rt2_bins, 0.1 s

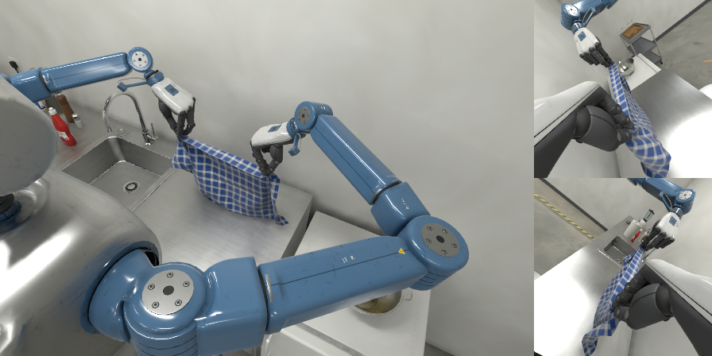R 652 -128 437, 1 2 -100, 0 100 2, 0, tips 21 54 177, 34 66 177, 7 66 176, -14 61 80, -31 59 72. L 671 243 441, 0 -1 -100, -3 100 -1, 0, tips 20 -53 177, 34 -68 177, 8 -70 178, -14 -61 79, -31 -60 72. Camera -10 -437 1149, 63 29 -72, 45 -89 3

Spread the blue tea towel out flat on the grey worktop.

0 138 129 140 128 128 128 255 128 128 128 128 128 128 128 128 128 128 128 128 128 128 128 137 129 140 128 128 128 255 128 128 128 128 128 128 128 128 128 128 128 128 128 128 128
